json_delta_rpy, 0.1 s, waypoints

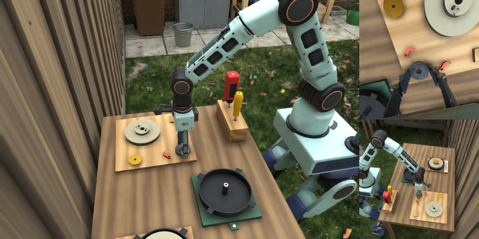R 491 -23 894, 0 1 -100, 0 -100 -1, 57. Base. Camera 609 643 1603, -12 -75 -65, -99 17 -1

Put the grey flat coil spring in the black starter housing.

{"arm": {"position": {"x": 0.0, "y": 0.0, "z": 10.0}, "rotation": {"roll": -0.3, "pitch": -0.2, "yaw": -0.2}, "grip": 0.32}, "base": {"forward": -0.2, "left": -0.1, "turn_left": 0.0}}
